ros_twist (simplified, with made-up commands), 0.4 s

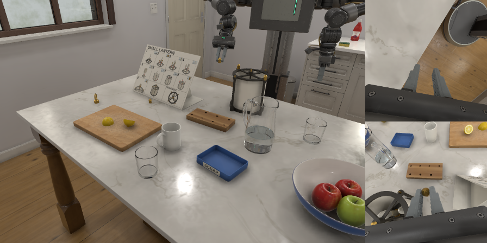R 627 -197 261, 67 6 -74, 10 -99 0, 16. L 448 282 180, -1 1 -100, -100 -4 1, 28. Base. Camera 1889 206 622, -79 -38 -48, -44 90 0

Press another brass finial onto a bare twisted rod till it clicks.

right_twist: {linear: {x: 0.014, y: 0.112, z: -0.044}, angular: {x: 0.01, y: -0.02, z: 1.13}}
right_gripper: {position: 0.000}
left_twist: {linear: {x: 0.000, y: 0.000, z: 0.000}, angular: {x: 0.00, y: 0.00, z: 0.00}}
left_gripper: {position: 0.028}
cmd_vel: {linear: {x: 0.000, y: 0.000}, angular: {z: 0.000}}
